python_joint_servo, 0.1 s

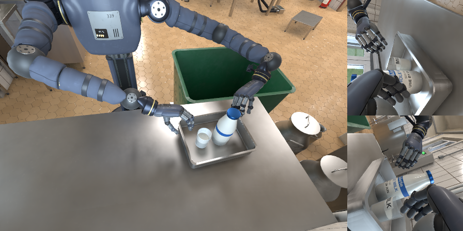R joints 89 -1 -110 75 -143 6 -152, 564 253 99, 49 40 -77, -12 91 39, 38, tips 15 21 124, 21 74 125, 4 73 125, -12 74 122, -27 76 109. L joints 17 71 -3 75 112 -76 -115, 523 529 98, 58 3 -81, -6 100 0, 39, tips 15 -20 124, 21 -73 125, 4 -74 125, -12 -74 121, -27 -76 109. Torso joints 746. Camera 894 120 651, -57 16 -80, 19 98 6
right.servo_j([1.561, -0.018, -1.915, 1.307, -2.504, 0.104, -2.660])
right.gripper.move(0.038)
right.move_thumb(0.015, 0.021, 0.124)
right.move_index(0.021, 0.074, 0.125)
right.move_middle(0.004, 0.073, 0.125)
right.move_ring(-0.012, 0.074, 0.122)
right.move_little(-0.027, 0.076, 0.109)
left.servo_j([0.293, 1.233, -0.051, 1.301, 1.959, -1.319, -2.012])
left.gripper.move(0.039)
left.move_thumb(0.015, -0.020, 0.124)
left.move_index(0.021, -0.073, 0.125)
left.move_middle(0.004, -0.074, 0.125)
left.move_ring(-0.012, -0.074, 0.121)
left.move_little(-0.027, -0.076, 0.109)
torso.move(0.746)

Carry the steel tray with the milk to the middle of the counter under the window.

right.servo_j([1.559, -0.019, -1.919, 1.299, -2.504, 0.097, -2.660])
right.move_thumb(0.015, 0.020, 0.124)
right.move_middle(0.004, 0.074, 0.125)
left.servo_j([0.312, 1.222, -0.064, 1.293, 1.948, -1.321, -2.011])
left.gripper.move(0.033)
left.move_thumb(0.015, -0.026, 0.124)
left.move_index(0.021, -0.068, 0.125)
left.move_middle(0.004, -0.069, 0.125)
left.move_ring(-0.012, -0.070, 0.121)
left.move_little(-0.027, -0.071, 0.109)
